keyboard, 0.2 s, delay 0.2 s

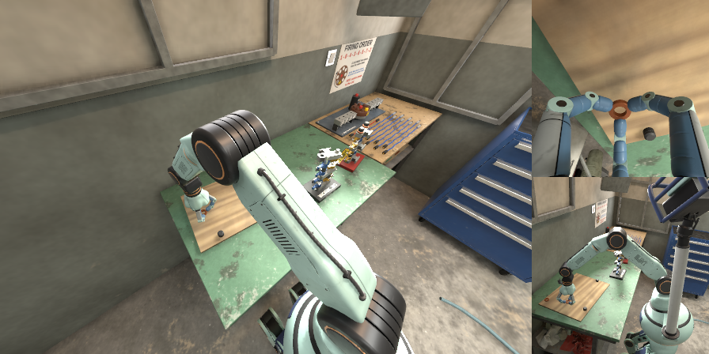R -266 660 409, 0 100 0, 95 0 -31, 24, tips 0 -20 132, 17 10 132, -18 10 132. Base. Head -37 47. Camera 709, 0 73 69, 100 0 0

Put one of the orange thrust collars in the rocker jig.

> d46 r23 w16 x15
